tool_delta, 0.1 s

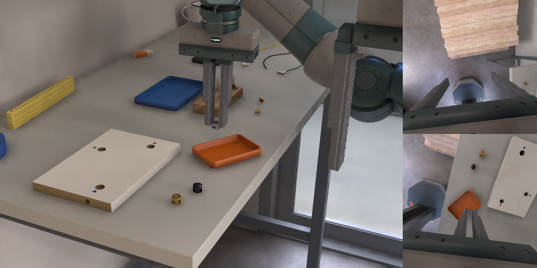R 31 414 950, -1 100 1, -96 -2 28, 14. L 200 260 478, 0 100 0, -91 0 42, 128. Camera 484, 0 42 91, 100 -1 0

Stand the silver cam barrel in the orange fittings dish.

R503480522502501498486 L500500500500500500500
